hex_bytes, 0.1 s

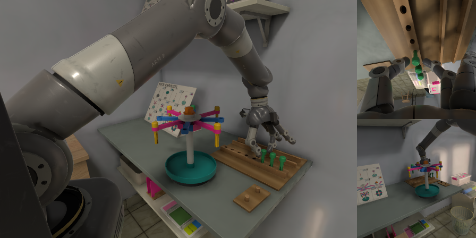R 317 359 635, 13 98 -16, 91 -6 40, 32, tips 0 -29 175, 30 118 163, 0 26 178, -30 119 162. Base. Camera 444, -1 33 94, 100 4 0

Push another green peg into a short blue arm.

800800800800800800CA6800800800800800800800800800800800800800800800
